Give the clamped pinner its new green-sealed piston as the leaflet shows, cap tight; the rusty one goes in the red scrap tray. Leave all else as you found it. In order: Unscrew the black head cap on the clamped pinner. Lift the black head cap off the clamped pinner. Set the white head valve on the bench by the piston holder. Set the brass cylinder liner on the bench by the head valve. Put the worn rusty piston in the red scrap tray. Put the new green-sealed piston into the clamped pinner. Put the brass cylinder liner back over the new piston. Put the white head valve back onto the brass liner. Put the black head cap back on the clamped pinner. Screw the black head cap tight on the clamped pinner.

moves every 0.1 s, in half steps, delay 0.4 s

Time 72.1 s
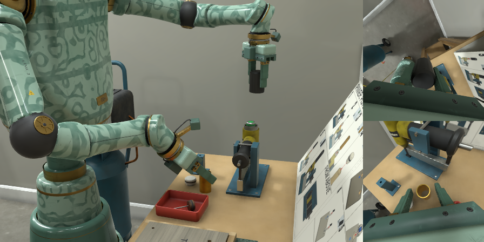C518 R515620512563571531544499410056e428564448 L560575582500600500547500412046e508523632

R500498500500500500460
R500500500500500500461
hold
hold
hold
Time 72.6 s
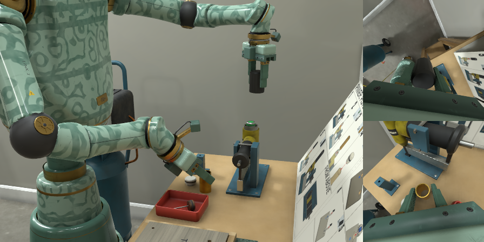C518 R515621512563571531544499410031e428564448 L560575582500600500547500412046e508523632

R500476500
R500448500
R502420501500498500500e508482479
R502404504
R505396507500496500500
R514396513500492500500
R530406524500492500500
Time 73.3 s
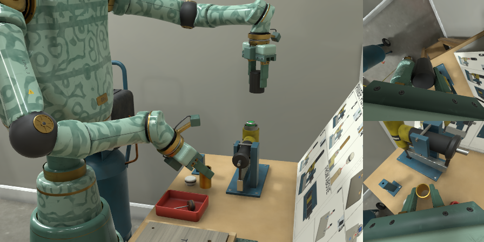C518 R515616512563571530544499410031e428563446 L560575582500600500547500412046e508523632

R547420539500492500500
R562444553502494501500e571482544
R574462560500494500500e571486560
R576468563501494498500
R576470563501496498500
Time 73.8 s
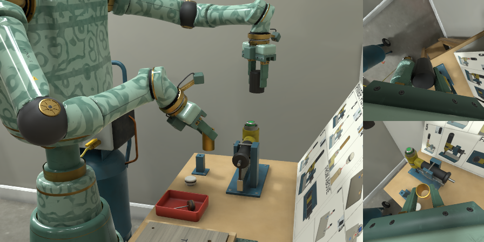C518 R519589515562571533548499413031e437554442 L560575582500600500547500412046e508523632

R575478562501496498500
R571486558501496498500
R545506538
R519522516499498497500
R503520502
